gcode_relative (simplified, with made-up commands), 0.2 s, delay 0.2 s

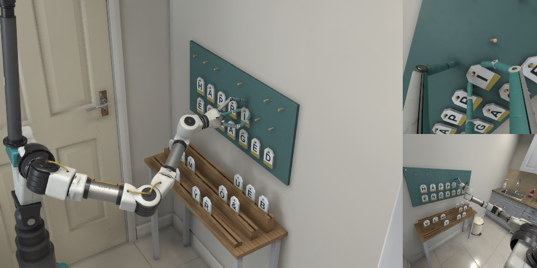R 944 -212 465, 100 4 -1, -1 0 -100, 64, tips 0 -40 199, 32 19 199, -32 19 199. Base. Camera -220 -1792 1536, 44 73 -52, 86 -51 1

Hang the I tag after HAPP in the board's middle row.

G91 G1 X0.0 Y0.0 Z0.0 A0.0 B0.0 C0.0 S77.9
M100 (index) 1.5 0.2 0.0
M100 (middle) -3.2 1.0 0.0
